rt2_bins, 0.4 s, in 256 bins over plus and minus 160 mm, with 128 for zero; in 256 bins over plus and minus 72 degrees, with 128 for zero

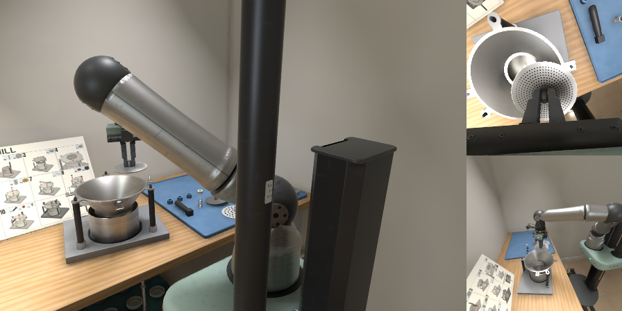R 556 75 253, -1 -1 -100, -38 -93 1, 11. Base. Camera -353 437 567, 72 -63 -29, -65 -76 2

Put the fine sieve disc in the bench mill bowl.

0 147 165 77 128 128 128 254 128 128 128
